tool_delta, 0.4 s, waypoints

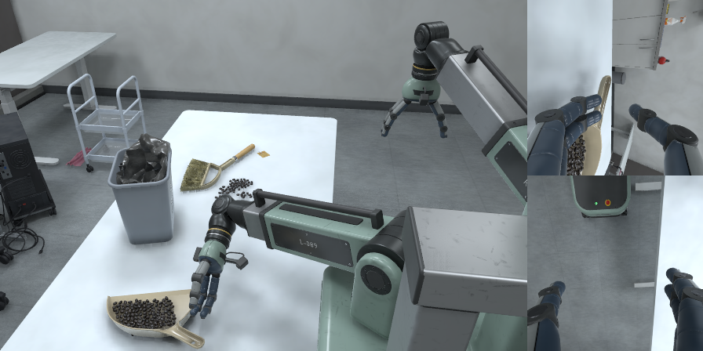R 383 525 1037, 0 100 0, -99 0 16, 126, tips 0 -75 146, 12 74 147, -12 74 147. L -154 743 653, -23 37 -90, -9 -93 -36, 35, tips 0 27 146, 12 -25 147, -12 -25 147. Camera 832, -1 53 84, 100 1 0

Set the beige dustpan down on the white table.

R500500500 L498477558500499500501t500500500i500501500m500500500
